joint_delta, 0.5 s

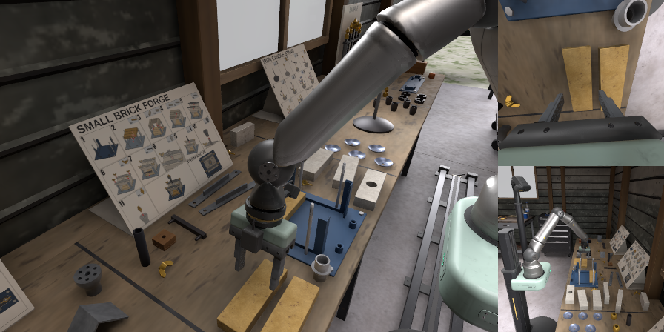R joints -45 36 -8 104 21 35 114, 441 362 80, 0 17 -99, -100 3 0, 66. Torso joints 516. Base. Camera 242 708 556, 45 -72 -52, -85 -53 0

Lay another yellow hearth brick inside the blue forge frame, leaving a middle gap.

R511538513501514462482500
